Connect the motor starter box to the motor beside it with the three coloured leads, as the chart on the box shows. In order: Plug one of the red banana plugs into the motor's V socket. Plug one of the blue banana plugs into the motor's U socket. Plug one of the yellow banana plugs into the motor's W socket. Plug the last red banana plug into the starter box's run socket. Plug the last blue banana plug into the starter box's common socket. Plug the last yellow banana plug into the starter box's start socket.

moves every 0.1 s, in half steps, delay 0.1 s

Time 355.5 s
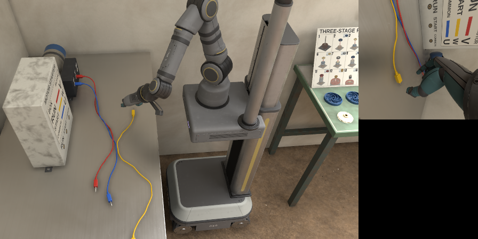C547 R459722476493581558401501486027t513512604i513567605m505536562e522630504

R499504502
hold
R499500502
hold
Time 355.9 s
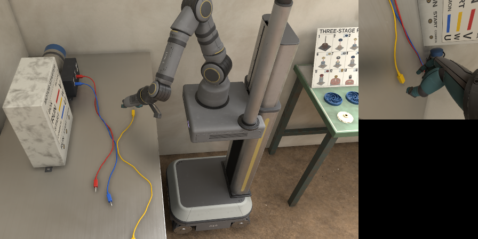C547 R459724476495582557400500491027t513512604i513567605m505536562e519631504

R499502502t500503500i500497500
R500510500t500505500i500495500
R498522499t500505500
R498534499t500505500i500496500
R497542501t500504500i500496500
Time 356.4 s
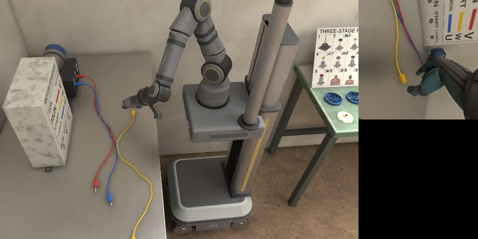C547 R459725476495582557400500491021t513516604i513563605m505536562e517632505

R499538502t500504500i500496500
R499530502t500504500i500496500
R501518503t500504500i500496500
Rt500504500i500496500
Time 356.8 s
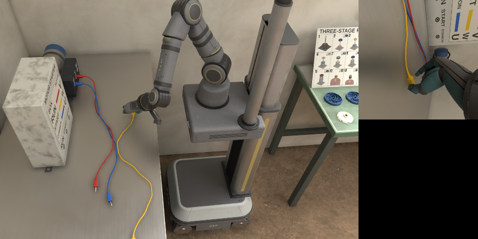C547 R459732476495582557400500491014t513520605i513558605m505536562e510636505

R499504502t500504500i500496500
Rt500504500i500496500
Rt500505500i500496500
Rt499505500i500495500
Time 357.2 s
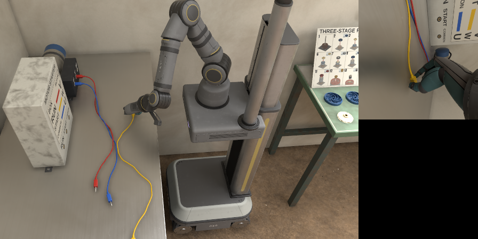C547 R459733476495582557400500491007t513525605i513554605m505536562e508637505

Rt499505500i500495500
Rt500501500i500499500
Rt501509497i501491497m500500499
Rt502518492i503482492m500500497
